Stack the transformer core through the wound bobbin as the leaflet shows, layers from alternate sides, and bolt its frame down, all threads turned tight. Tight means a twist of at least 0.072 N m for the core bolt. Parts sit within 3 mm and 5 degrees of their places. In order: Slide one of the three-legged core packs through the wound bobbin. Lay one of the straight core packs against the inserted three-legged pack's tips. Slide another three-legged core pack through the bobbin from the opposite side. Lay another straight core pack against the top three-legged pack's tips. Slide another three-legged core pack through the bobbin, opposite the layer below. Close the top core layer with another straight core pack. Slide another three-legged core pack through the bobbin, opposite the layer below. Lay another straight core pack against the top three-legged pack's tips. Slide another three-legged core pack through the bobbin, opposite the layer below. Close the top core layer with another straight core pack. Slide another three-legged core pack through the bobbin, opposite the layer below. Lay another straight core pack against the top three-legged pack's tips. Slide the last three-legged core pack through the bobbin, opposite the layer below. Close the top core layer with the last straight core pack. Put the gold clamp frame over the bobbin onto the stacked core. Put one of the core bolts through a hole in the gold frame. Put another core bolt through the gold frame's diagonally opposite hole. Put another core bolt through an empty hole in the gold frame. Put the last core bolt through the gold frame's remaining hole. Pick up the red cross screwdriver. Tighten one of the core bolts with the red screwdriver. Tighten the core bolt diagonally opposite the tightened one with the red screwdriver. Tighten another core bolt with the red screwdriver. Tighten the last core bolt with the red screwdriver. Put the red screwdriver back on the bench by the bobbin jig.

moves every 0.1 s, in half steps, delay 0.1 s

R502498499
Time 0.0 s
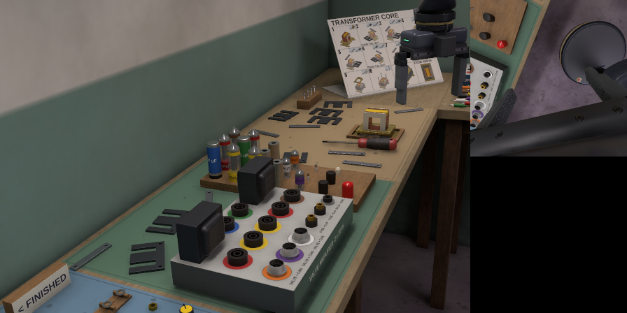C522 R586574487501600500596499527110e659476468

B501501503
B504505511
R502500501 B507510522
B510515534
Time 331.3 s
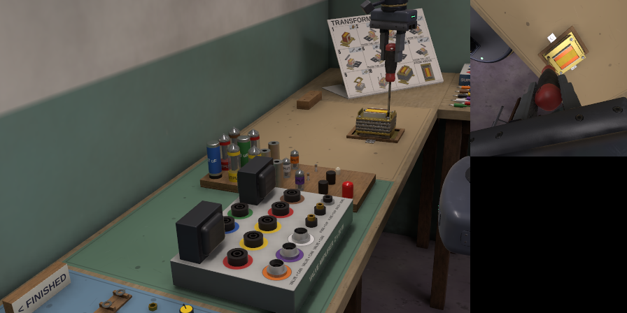C522 R597577591501600501454500589032e611487513

R500506500500620500500
R500506500500620500500
R500506500498620501500
R502506501498620501500
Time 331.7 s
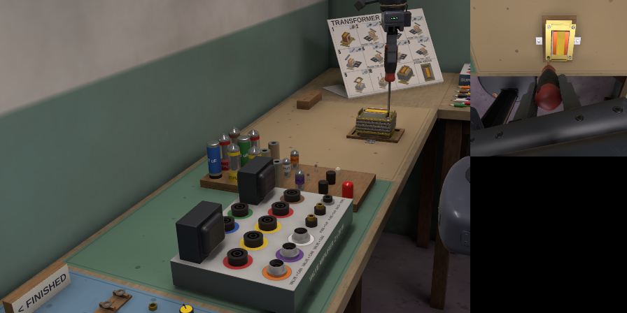C522 R597577591502600499530500595032e611488513

R502506499500620500500
R502506499500622500500
R502506499500620500500
R502506501498620501500
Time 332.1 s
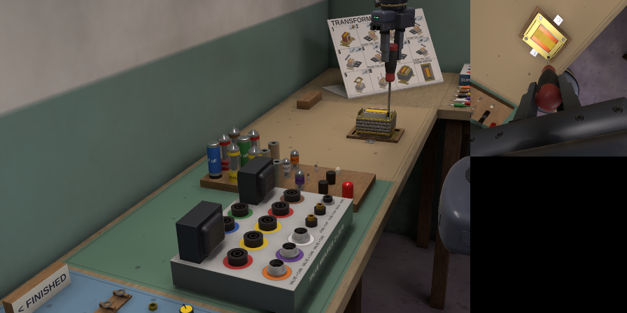C522 R597577591500600498596500527032e611488514

R502506499498620501500
R502506499500622500500
R501504498500620500500
R502504499500620500500
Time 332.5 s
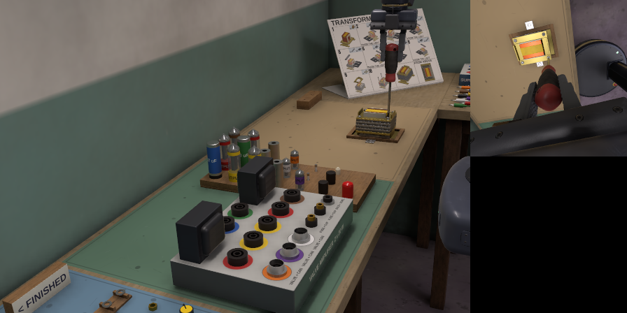C522 R597577591499600499581500441032e611488514

R502504499500620500500
R501504498500620500500
R501504498500620500500
R499504498498620501500
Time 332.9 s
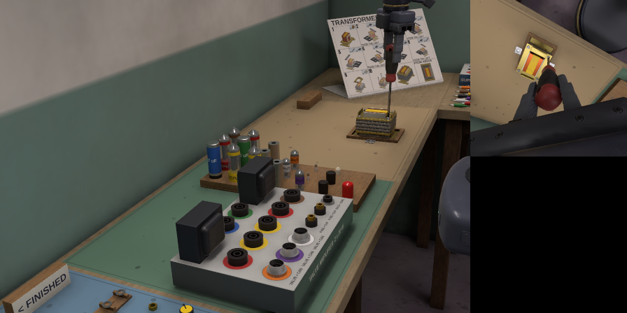C522 R597577591498600500516500401032e612487513

R499504498498620499500
R499504498499620498500
R499504498500620500500
R499504498500612500500
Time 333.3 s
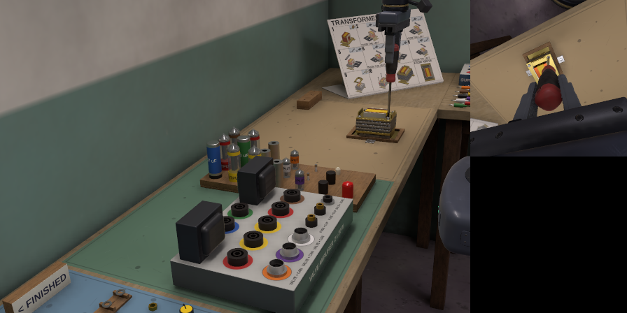C522 R597577590499600501433500425032e612487512

R500504500500570500500
R500504500500528500500
hold
hold
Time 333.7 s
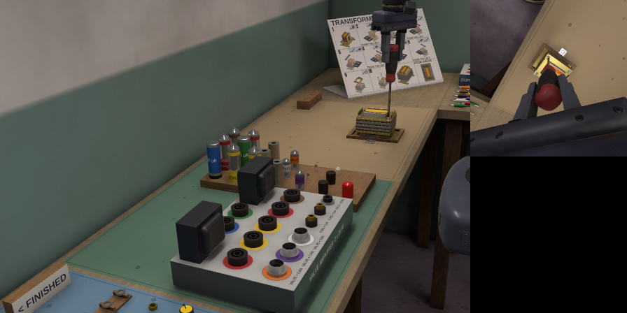C522 R597577590499600502408500460032e611487512

R502496499500452500500
R502488499499406498500
R502488499501390498500
R500494500502390499500
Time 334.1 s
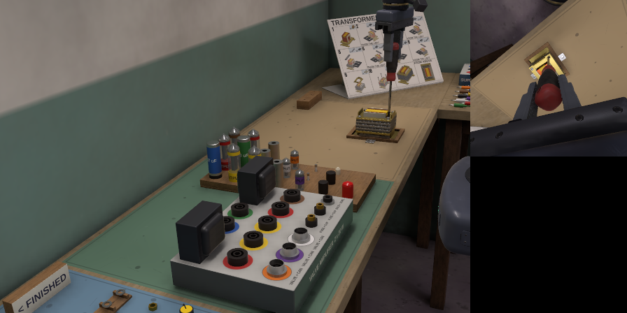C522 R597576591499600501435500424032e612487512

R500498500500388500500
R500498500500388500500
R500500500500390500500
R500500500502388499500
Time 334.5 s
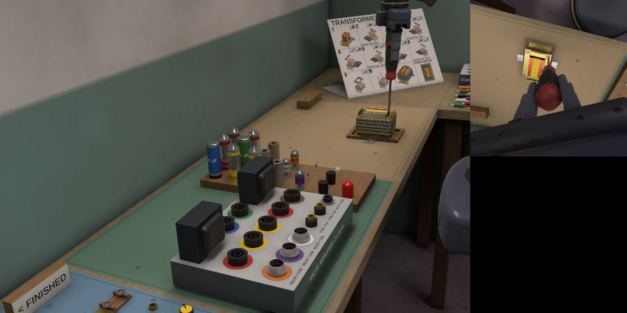C522 R597576591499600499523500403032e612487513

R500500500502386499500
R500498500500388500500
R500498500500390500500
R499498498500388500500
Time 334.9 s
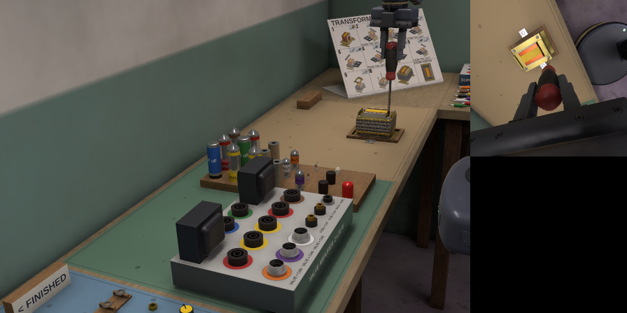C522 R597576591499600499582500443032e611488513

R499498498502386499500
R498500499502388499500
R498506499502390499500
R499510498500404500500
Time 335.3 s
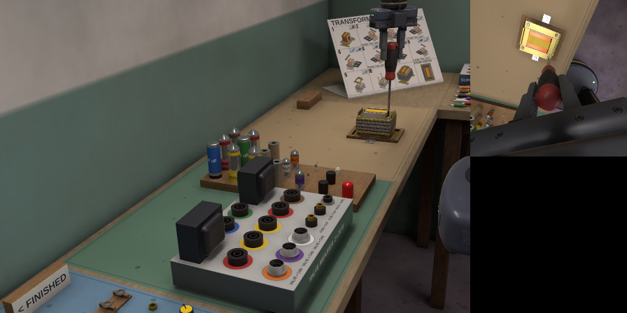C522 R597577591500600499594500534032e611488514

R502508499500480500500
R502502499500564500500
R502502499500606500500
R502502499500614500500
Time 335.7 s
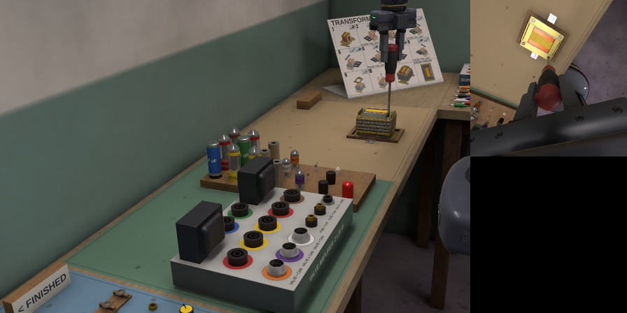C522 R597577591500600498599500510032e611488514

R502502499500616500500
R502502499500614500500
R502502499500614500500
R501502498500616500500
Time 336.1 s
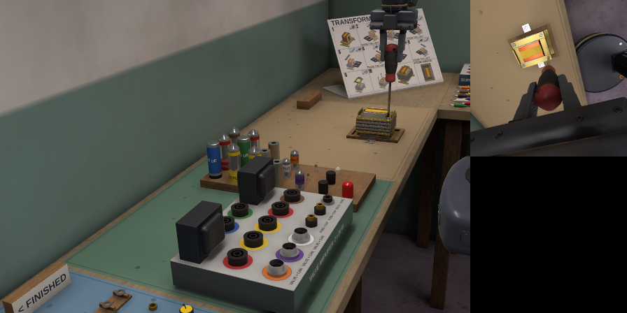C522 R597578591499600499574500432032e611488514

R501502498500614500500
R501502498500614500500
R501502498500614500500
R501502498500616500500
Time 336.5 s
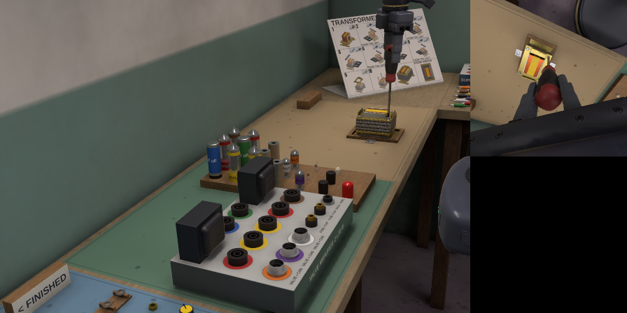C522 R597578591498600500510500400032e612487513

R501502498500616500500
R501502498500614500500
R499502498500614500500
R499502498498608501500
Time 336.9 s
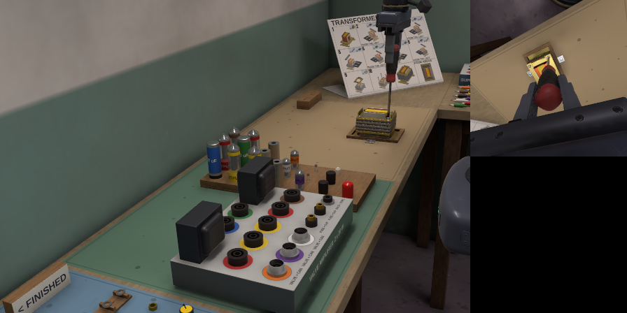C522 R597578590499600501425500434032e612487512

R500502500500568500500
R500502500500526500500
hold
hold
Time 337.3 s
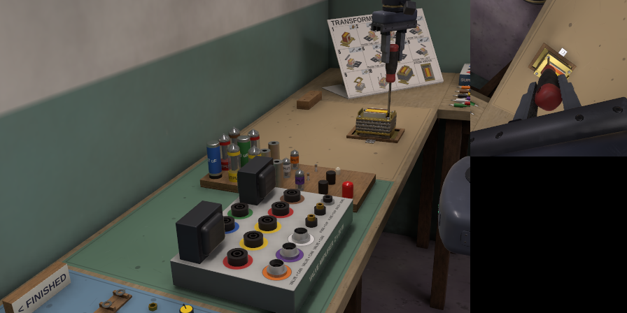C522 R597578590499600501409500459032e611487512

R502494499500452500500
R502488499502402499500
R502488499502382499500
R502494499502380499500
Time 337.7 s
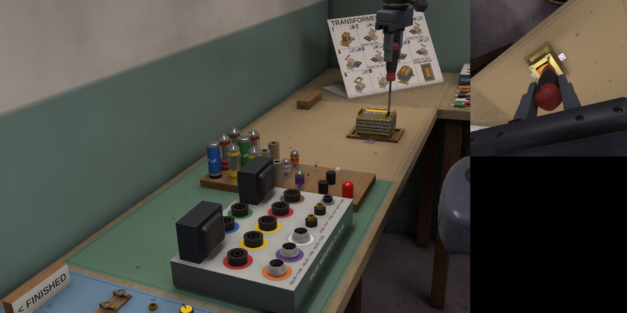C522 R597576590499600501437500422032e612487512

R500500500500382500500
R500500500500380500500
R500498500502380499500
R500498500502380499500
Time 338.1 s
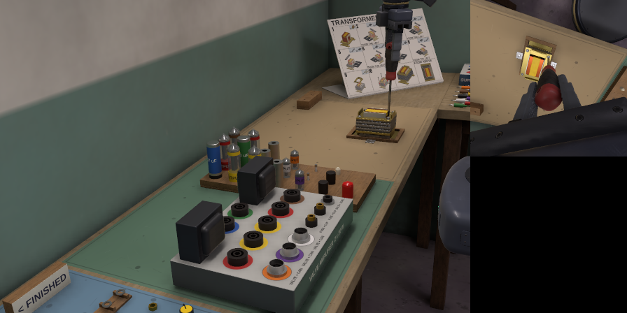C522 R598576591498600500532500405032e612487513

R498498501502380499500
R498500501500380500500
R499500498499380498500
R499498498501380498500
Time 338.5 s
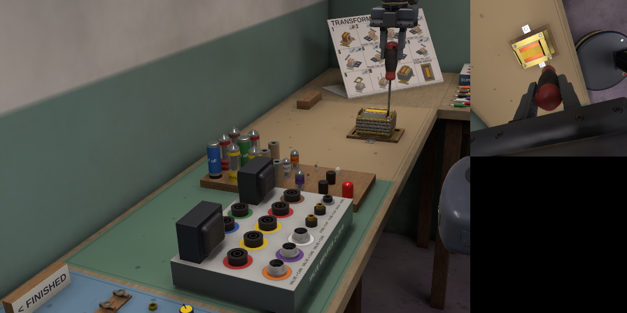C522 R597576591499600498590500456032e611488513

R499498498502380499500
R499498498500382500500
R499498498500382500500
R499498498502380499500
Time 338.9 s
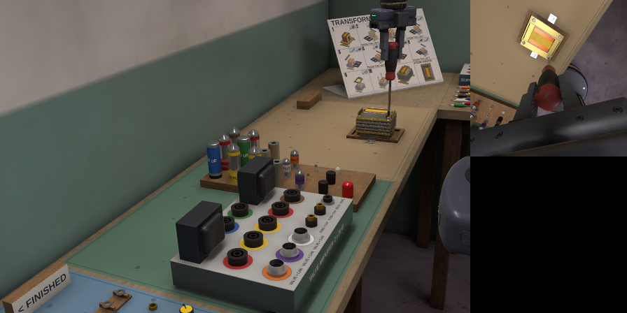C522 R597576591501600498591500542032e611488514

R499500498502380499500
R499500498500380500500
R499498498500378500500
R499498496502380499500
